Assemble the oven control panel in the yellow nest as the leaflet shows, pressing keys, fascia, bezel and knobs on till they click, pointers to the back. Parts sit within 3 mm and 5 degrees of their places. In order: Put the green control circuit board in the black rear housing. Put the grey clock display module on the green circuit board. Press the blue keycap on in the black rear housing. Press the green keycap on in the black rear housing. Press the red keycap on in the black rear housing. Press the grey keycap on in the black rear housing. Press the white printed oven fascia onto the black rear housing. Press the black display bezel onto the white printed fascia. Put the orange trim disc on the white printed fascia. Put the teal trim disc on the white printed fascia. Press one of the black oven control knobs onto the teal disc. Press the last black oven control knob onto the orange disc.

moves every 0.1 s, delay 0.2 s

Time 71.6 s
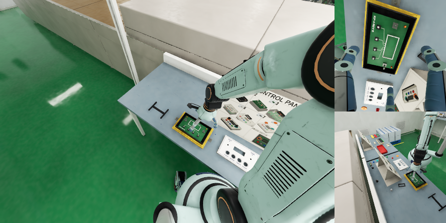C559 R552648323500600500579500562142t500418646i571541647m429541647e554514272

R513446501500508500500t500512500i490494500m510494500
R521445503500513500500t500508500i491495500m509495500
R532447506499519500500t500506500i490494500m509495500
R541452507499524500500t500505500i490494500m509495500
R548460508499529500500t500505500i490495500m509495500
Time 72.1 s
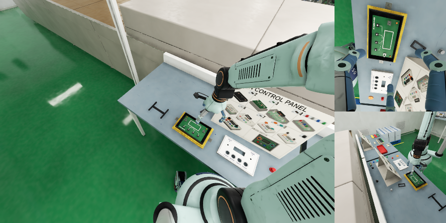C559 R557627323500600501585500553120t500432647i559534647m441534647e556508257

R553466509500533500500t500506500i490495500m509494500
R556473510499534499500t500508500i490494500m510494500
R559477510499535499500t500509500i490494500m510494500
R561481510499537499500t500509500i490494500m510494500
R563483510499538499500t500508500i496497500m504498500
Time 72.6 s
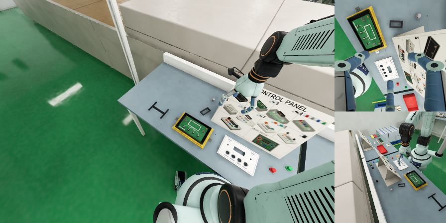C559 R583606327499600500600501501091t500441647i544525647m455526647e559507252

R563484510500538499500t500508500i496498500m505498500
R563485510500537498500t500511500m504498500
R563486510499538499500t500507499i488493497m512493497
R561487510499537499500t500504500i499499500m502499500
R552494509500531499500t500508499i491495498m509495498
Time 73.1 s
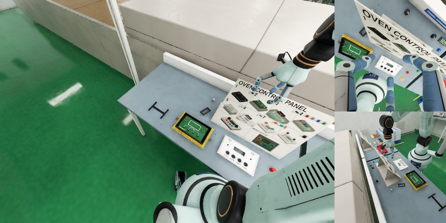C559 R616596332499600500578501437068t500455647i535520647m465521647e570511262

R538502506500523499500t500502500i505503501m496502501
R520503503500512499500
R506502501500504499500
hold
R500500500
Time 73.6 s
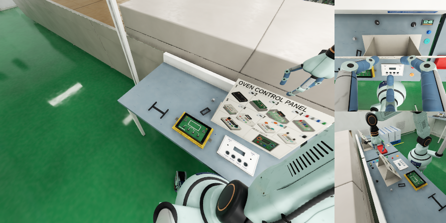C559 R639593336499600500539500408057t500462646i531518646m469518646e583519271

R503499500t500494500i505503500m494503500
R516497497t500482500i515509500m484509500
R531496493t500471500i525514500m475515500
R546501490t500468500i529517500m471517500
R554508487
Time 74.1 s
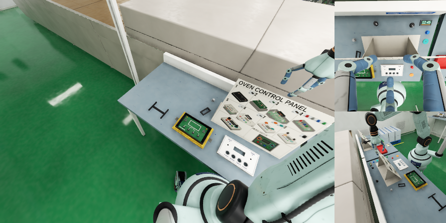C559 R643592335500600500539500408074t500455647i539522647m461522647e585520271

R558511486
R558512486500501499500t500496500
R557513486500502499500
R556515485500504499500t500499500
R554520482500508499500t500501500
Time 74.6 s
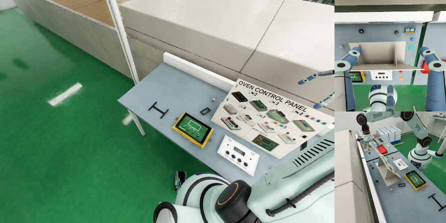C559 R671596328499600500538500408140t500422647i567539647m433539647e603531275

R549524480500512499500t500501500
R537527479500516499500
R525530481500518499500
R517537483500519499500m504499501
R511544484500518499500m504498501
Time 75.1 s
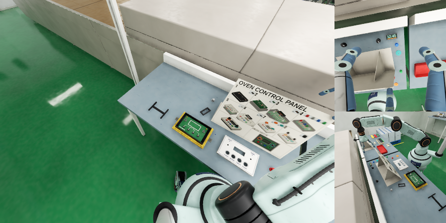C559 R697607318499600500521500402142t500422647i568539647m429540646e623552274

R507552488500515499500
R505556492500511499500
R503559494500507499500m499500500
R502559496500504499500
R501550498
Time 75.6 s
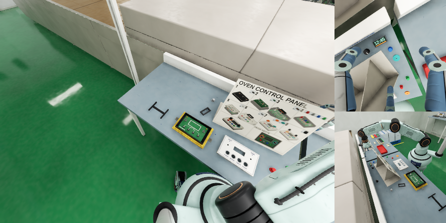C559 R703632310499600500491500400139t500422647i568539647m434539647e627556272

R500539500
R500521500
hold
hold
hold
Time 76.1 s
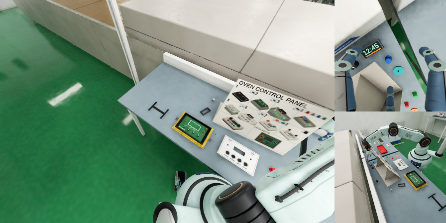C559 R704656309500600499488499401140t500422647i568539647m432539647e630564274

R498496507500493500500t500506500i496497500m505497500
R495492513500485500500t500512500i490494500m510494500
R493491517501482500500m510494500
R492492518501483501500t500508500i491495500m510495500
R490495520500484501500t500505500i491495500m510495500
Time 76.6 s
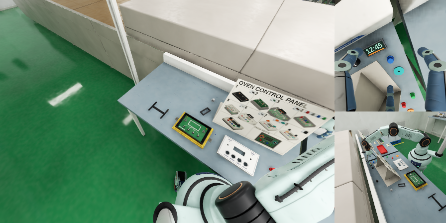C559 R703654312500600500499500400128t500428647i563536647m438536647e629564275

R487497523500486500500t500504500i491495500m510494500
R483500526500487500500t500505500i491495500m508495500
R481502527500489500500t500507500i497498500m504498500
R480503525500491500500t500508500i497498500m503498500
R480504524500493500500t500499500i496498500m505497500
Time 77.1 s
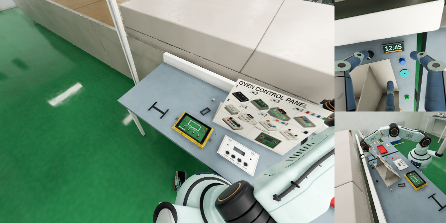C559 R697651324500600500528500404099t500439647i549528647m452528647e626564280

R482505519500495500500t500510499i480489497m520488497
R483506515t500503500i499499500m499500500
R483506513t500500499i502501500m496502500
R485506511t500499500i509505501m490506501
R490504506
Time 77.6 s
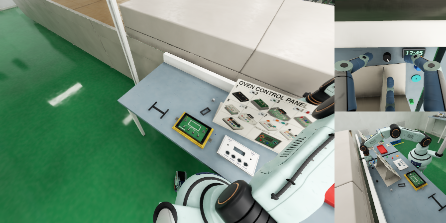C559 R686654335500600500539500408073t500449647i536521646m465520646e621563286

hold
hold
hold
R499500496
R497500493
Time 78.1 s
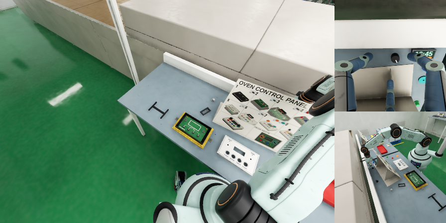C559 R682656338500600500538500408088t500448647i545526647m455526647e619562288

R496500492
R496500492
R495500492
R495500493
R495500493
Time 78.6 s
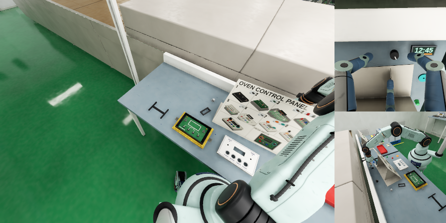C559 R681656335500600500538500408088t500448647i545526647m455526647e618558287

R495500492
R495499493
R496499494
R502499500
R510499505
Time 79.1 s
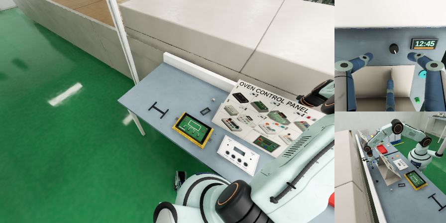C559 R678656331500600500538500408088t500448647i545526647m455526647e616553285

R515497502
R516495497
R511495496
hold
hold
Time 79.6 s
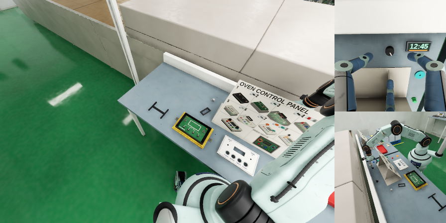C559 R683654331500600500538500408088t500448647i545526647m455526647e618556284

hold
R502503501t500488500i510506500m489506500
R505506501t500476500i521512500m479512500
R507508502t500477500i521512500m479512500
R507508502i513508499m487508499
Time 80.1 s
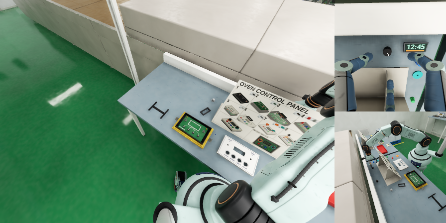C559 R684654331500600500538500408093t500446647i547527647m453527647e619557284

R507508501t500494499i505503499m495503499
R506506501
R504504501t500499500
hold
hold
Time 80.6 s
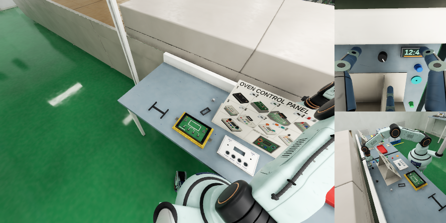C559 R688658332500600500538500408140t500422646i567539647m433539647e622563285

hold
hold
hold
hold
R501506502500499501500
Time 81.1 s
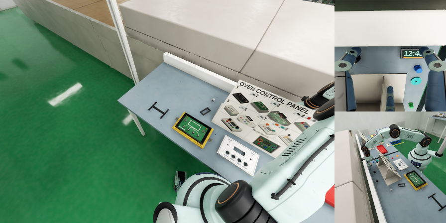C559 R688658332500600500538500408140t500422647i567539647m432539647e622564285

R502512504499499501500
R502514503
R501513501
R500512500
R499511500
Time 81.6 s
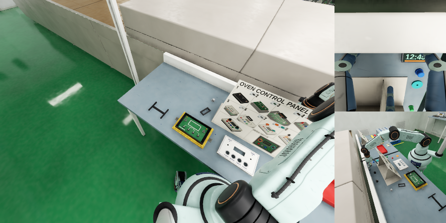C559 R689662333499600499539499408140t500422647i567539647m432539647e623568286

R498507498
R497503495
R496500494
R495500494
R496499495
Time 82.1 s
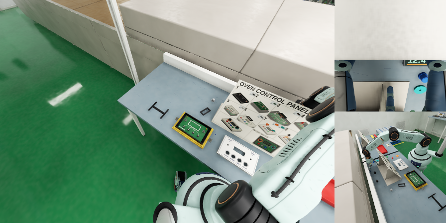C559 R688667332499600499539499408140t500422647i567539647m432539647e624569286

R496500495
R496500494
R496498495
R498491497
R502484500t500506500i495497500m505497500
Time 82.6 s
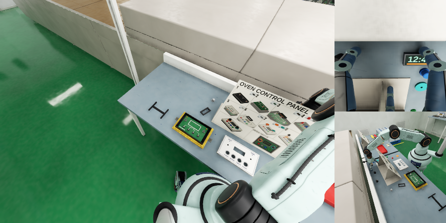C559 R686667329499600499539499408140t500422647i568539647m432539647e623565285

R509483499t500512500i490494500m510494500
R515488496t500511500i490494500m510494500
R519493494t500508500i491495500m509494500
R520496493501500500500t500505500i491495500m510494500
R520498493t500504500i491495500m510494500
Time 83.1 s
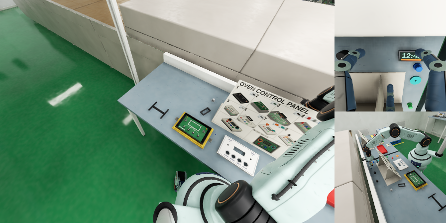C559 R689660327499600499539499408120t500432647i559534647m441534647e623563283

R521498493t500505500i491495500m510495500
R519498494t500507500i490494500m510495500
R517498494501500499500t500508500i490494500m510494500
R511499496t500509500i490494500m510494500
Rt500509500i495497500m504497500
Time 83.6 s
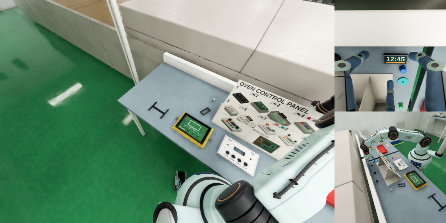C559 R699659324499600500539500408093t500441647i546526647m455526647e629571281

Rt500508500i495497500m505497500
Rt500511500i496498500
Rt500504499i493496498m507496498
Rt500515496i479488493m521488493
Rt500505499i494497499m506497499
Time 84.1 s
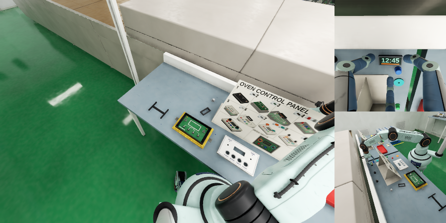C559 R702658323500600501539501408068t500455647i536521647m465520647e630573280

R500507501t500501501i505503502m494504502
R502518502500501500500
R502525502
R501523501i503502500
R500515501
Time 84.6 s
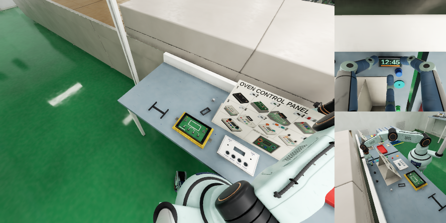C559 R703662323500600501539501408057t500461647i531518646m469518646e631576280

hold
R500501500
hold
Rt500512500i490494500m510494500
hold
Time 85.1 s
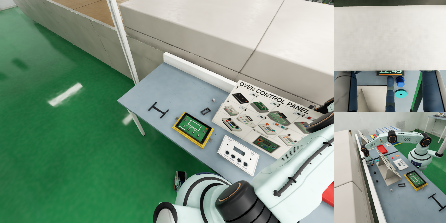C559 R703669323500600501538501408062t500461647i533520646m466520647e631580281

Rt500513500i490494500m511494500
Rt500506500i491494500m510494500
Rt500502499i497499499m505497498
Rt500504497i494499497m508495496
hold
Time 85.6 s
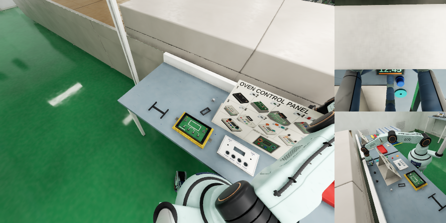C559 R703668323500600500538500408041t500473647i524513647m474516648e631580281

Ri495501498
R500497500m507495497
R500490500t500503499
R500482500
R500476500
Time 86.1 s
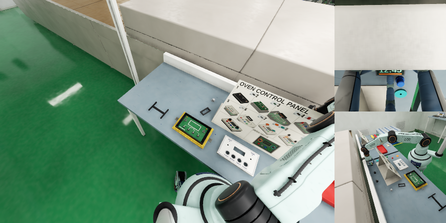C559 R703668323500600500538501408040t500474646i523513646m474516647e631580281

R500479500
R500489500
hold
hold
R492484507
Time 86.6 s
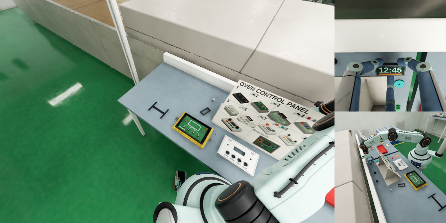C559 R703659323500600501538501408040t500474646i523513646m473515647e630575280

R482467514i496502499m508494497
R473456522
R467455526i496498498m508495497
R465455529
R464455529
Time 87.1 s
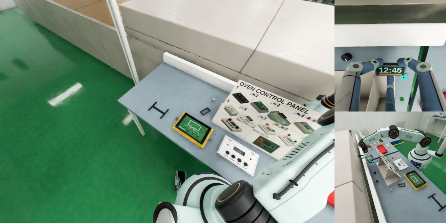C559 R696647329500600501539501408040t500474646i523514646m473515647e625565282

R463455529
R463455528
R461456526
R458457523
R453460519499500501500
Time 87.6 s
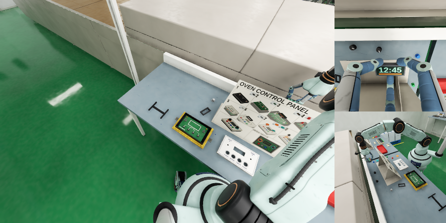C559 R676623345500600501538501408039t500474646i523512645m474515646e612550287

R450463515
R446465510
R445469505
R448475500
R452480497i496501500m507495498
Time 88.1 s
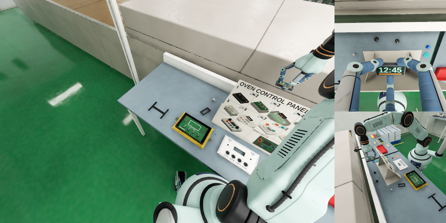C559 R650602354500600500538500408039t500474646i523512645m474515646e595536287

R451485495
R446489492
R440495489
R438503487
R441513485499500501500
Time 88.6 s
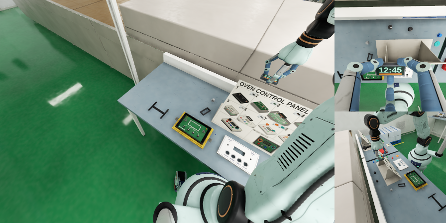C559 R622592353500600500538500408040t500474646i523513646m473515647e578521278

R443522483
R448531482
R451537481
R454540481
R456541481
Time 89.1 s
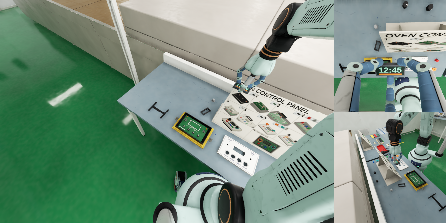C559 R590601344500600500538500408040t500474646i523513646m473515647e564512266

R457543481
R458544481
R459545482
R462547483500500501500
R465551485
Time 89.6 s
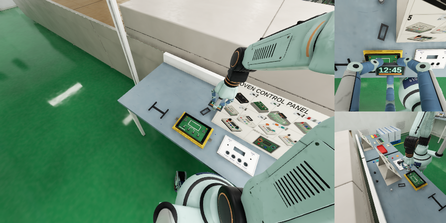C559 R566624334500600500539500408040t500474646i523513646m473515647e558511264

R471552488
R481549492500500501500
R490541495
R497523498i495500498
R500507500
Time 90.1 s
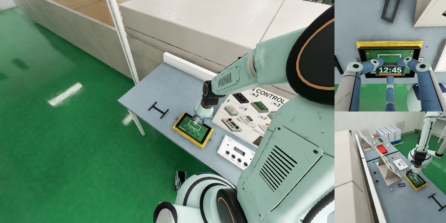C559 R549651327499600499539500408040t500474646i523513646m473515647e553517278

R500500500i497498498m508496497
hold
R500501500
R501508500500499501500i496500499m507495498
R501515500499498501500
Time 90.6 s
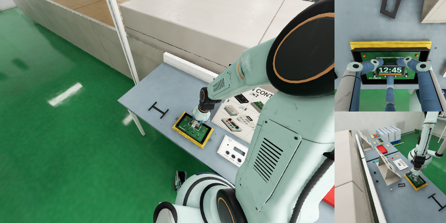C559 R548657327498600499539500408039t500474646i523511645m474515646e553520282

R500514500
R500509501
R500505500
hold
hold
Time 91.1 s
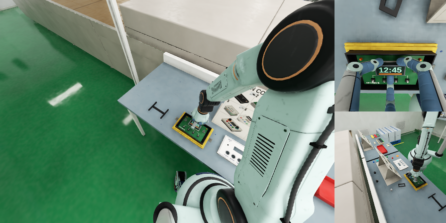C559 R548663327498600498540499408039t500474646i523512645m474515647e553523287

R499500498500502500500
R498500497500504500500i496501499
hold
R499501500500500500500t500503499i494503499
R500501500
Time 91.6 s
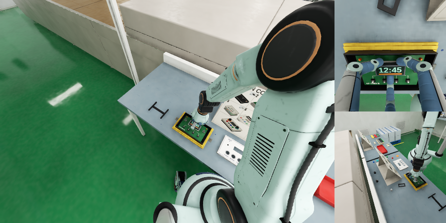C559 R547663326497600499538500407039t500474646i524510645m474515647e553523287

hold
hold
Ri496501499m505495498
Rt500501500i498501500m502498500
Rt500499500i501501500m499501500
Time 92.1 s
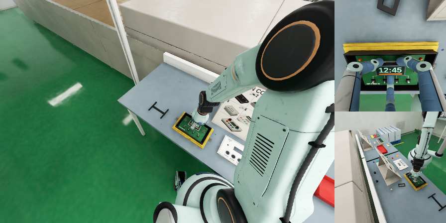C559 R547663326498600499538500407039t500474646i524511645m474515647e553523287

Rt500497500i503502500m497502500
Rt500495500i505503500m496502499
hold
Rt500497500i502502500m499501500
Rt500497500i501503501
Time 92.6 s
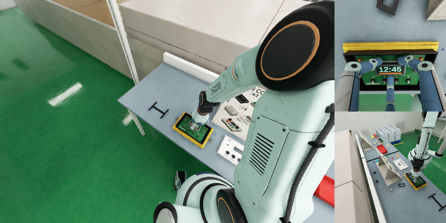C559 R547663326498600499538500407047t500470646i527513645m471517647e553523287

R500498500i501503501
R500490500t500498501i502503501
R500480500m500499500
R500473500t500499501
R500471500i501501501
R500481500
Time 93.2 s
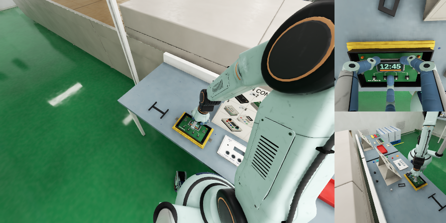C559 R547659326497600499538500407053t500466647i530516646m470518647e553521283

hold
hold
hold
R514490494500501500500t500506500i494497500m505497500
R530482487500503501500i490495500m509495500
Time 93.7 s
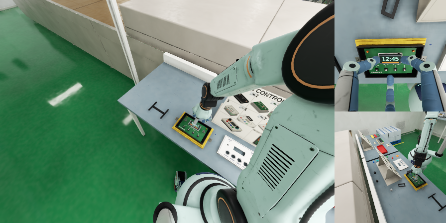C559 R547651326497600499538500407054t500465647i531517647m470517647e553517277

R544483479500504501500t500506500i495497500m504498500
R553489475500505500500t500506500i495497500m505497500
R557491474500505499500t500505498i495497498m505497498
R557491474500505499500t500511496i486492494m514492494
R557491473500505499500t500504498i495497498m504498498
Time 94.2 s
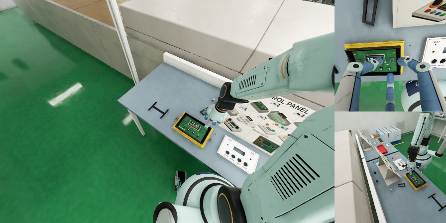C559 R565644318496600500532501405039t500473647i524514647m476514647e559512267

R557492473500505499500t500507498i492495497m507496497
R558492474500506499500t500495502i507504503m494504503
R558492474500506499500i507504503m494503503
R558492474500505499500
R558492474500505499500t500498501
